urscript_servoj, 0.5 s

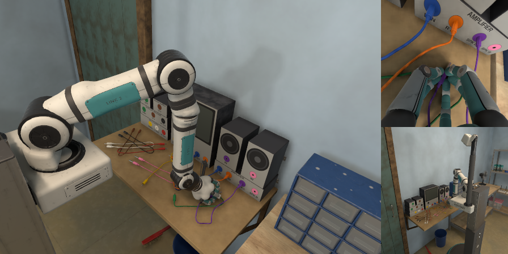R joints 29 63 116 -15 -43 108, 555 -227 19, 66 -17 -73, -45 -87 -20, 15, tips 0 -16 147, 14 -5 146, 10 13 147, -5 14 146, -12 -9 145. Torso joints 894. Base. Camera -96 -623 853, 63 55 -55, 69 -72 7
servoj([0.5096, 1.1004, 2.0301, -0.2554, -0.7452, 1.8767])
rq_move(231)
set_thumb([0.000, -0.016, 0.147])
set_index([0.014, -0.005, 0.146])
set_middle([0.010, 0.013, 0.147])
set_ring([-0.005, 0.014, 0.146])
set_little([-0.012, -0.009, 0.145])
set_torso([0.894])
set_base([0.000, 0.000, 0.0000])

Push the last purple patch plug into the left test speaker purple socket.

servoj([0.5265, 1.0766, 2.1003, -0.2602, -0.7879, 1.8604])
rq_move(227)
set_thumb([0.000, -0.015, 0.146])
set_index([0.015, -0.005, 0.146])
set_middle([0.009, 0.013, 0.147])
set_ring([-0.017, 0.010, 0.148])
set_little([-0.021, 0.001, 0.148])
set_base([0.000, 0.000, 0.0001])
